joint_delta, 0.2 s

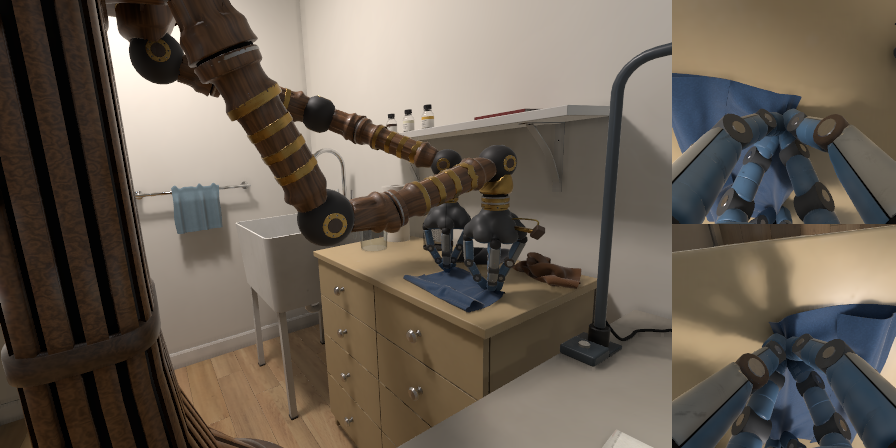R joints -12 23 23 85 -8 -106 -140, 697 -287 183, 0 2 -100, -62 79 2, 5, tips 0 -9 183, 8 3 180, 1 16 180, -10 1 184. L joints -2 73 -108 55 86 -65 -82, 725 -125 183, -1 -1 -100, 79 62 -1, 7, tips 0 11 182, 8 -1 179, 2 -16 180, -7 -1 182. Torso joints 463. Base. Camera 0 -781 494, 48 86 -18, 86 -50 -7

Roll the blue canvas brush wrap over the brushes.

R493513511484491505481495t500515493i488497493m499486493r520499491 L505499502500502502508493t500486492i488501493m499514493r516501492 B500500500
